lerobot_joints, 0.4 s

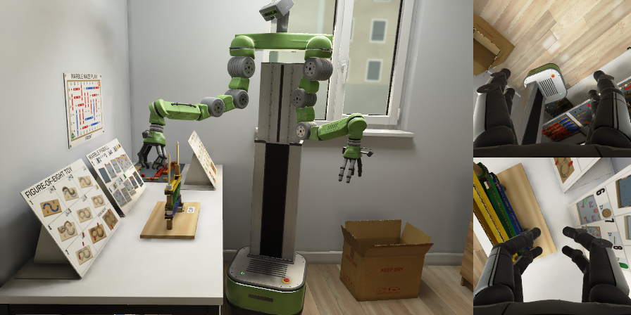R joints 30 10 55 31 38 -95 92, 599 -454 969, 33 -1 -95, -6 -100 -1, 34, tips 18 -25 147, 18 25 146, -18 25 147, -18 -25 147. L joints 51 -28 29 110 123 144 -131, 246 397 921, 0 0 -100, 91 -41 0, 126, tips 18 74 147, 18 -74 147, -18 -74 147, -18 74 147. Torso joints 827. Base. Camera 1919 273 1350, -94 -25 -22, -26 96 4
{"right_j1.pos": 30.3, "right_j2.pos": 10.0, "right_j3.pos": 55.2, "right_j4.pos": 31.1, "right_j5.pos": 38.0, "right_j6.pos": -95.3, "right_j7.pos": 91.6, "right_grip.pos": 27, "right_thumb_x.pos": 18.1, "right_thumb_y.pos": -25.0, "right_thumb_z.pos": 146.9, "right_index_x.pos": 18.4, "right_index_y.pos": 24.8, "right_index_z.pos": 146.5, "right_middle_x.pos": -18.4, "right_middle_y.pos": 24.7, "right_middle_z.pos": 147.0, "right_ring_x.pos": -18.4, "right_ring_y.pos": -25.3, "right_ring_z.pos": 146.8, "left_j1.pos": 50.6, "left_j2.pos": -27.7, "left_j3.pos": 28.6, "left_j4.pos": 110.0, "left_j5.pos": 123.1, "left_j6.pos": 143.9, "left_j7.pos": -131.4, "left_grip.pos": 100, "left_thumb_x.pos": 18.4, "left_thumb_y.pos": 74.0, "left_thumb_z.pos": 146.6, "left_index_x.pos": 18.4, "left_index_y.pos": -74.1, "left_index_z.pos": 146.5, "left_middle_x.pos": -18.4, "left_middle_y.pos": -74.1, "left_middle_z.pos": 146.5, "left_ring_x.pos": -18.4, "left_ring_y.pos": 74.1, "left_ring_z.pos": 146.5, "t1.pos": 827.3, "forward.pos": 0.0, "left.pos": 0.0, "turn_left.pos": 0.0}

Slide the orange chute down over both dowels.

{"right_j1.pos": 39.5, "right_j2.pos": 7.3, "right_j3.pos": 59.6, "right_j4.pos": 27.7, "right_j5.pos": 40.6, "right_j6.pos": -109.3, "right_j7.pos": 86.2, "right_grip.pos": 27, "right_thumb_x.pos": 18.1, "right_thumb_y.pos": -25.5, "right_thumb_z.pos": 146.1, "right_index_x.pos": 18.4, "right_index_y.pos": 24.9, "right_index_z.pos": 146.4, "right_middle_x.pos": -18.4, "right_middle_y.pos": 24.6, "right_middle_z.pos": 147.1, "right_ring_x.pos": -18.4, "right_ring_y.pos": -25.2, "right_ring_z.pos": 146.9, "left_j1.pos": 50.6, "left_j2.pos": -27.7, "left_j3.pos": 28.6, "left_j4.pos": 110.0, "left_j5.pos": 123.1, "left_j6.pos": 143.9, "left_j7.pos": -131.4, "left_grip.pos": 100, "left_thumb_x.pos": 18.4, "left_thumb_y.pos": 74.0, "left_thumb_z.pos": 146.6, "left_index_x.pos": 18.4, "left_index_y.pos": -74.1, "left_index_z.pos": 146.5, "left_middle_x.pos": -18.4, "left_middle_y.pos": -74.1, "left_middle_z.pos": 146.5, "left_ring_x.pos": -18.4, "left_ring_y.pos": 74.1, "left_ring_z.pos": 146.5, "t1.pos": 827.3, "forward.pos": 0.1, "left.pos": 0.0, "turn_left.pos": 0.0}
